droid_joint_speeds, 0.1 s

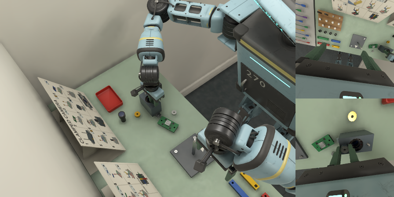R joints 101 66 -104 115 81 -74 -135, 399 -338 96, 0 0 -100, 8 -100 0, 24. L joints 116 22 -70 84 98 -115 65, 485 116 405, 0 0 -100, 0 -100 0, 110. Torso joints 488. Base. Camera 761 294 1208, -26 -50 -83, -81 58 -9

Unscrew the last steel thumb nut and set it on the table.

[0.00, 0.03, 0.03, 0.06, -0.05, -0.02, -1.34, 0.89, 0.00, 0.01, 0.00, 0.01, 0.00, 0.00, 0.00, 0.00, 0.000, 0.000, 0.000, 0.00]
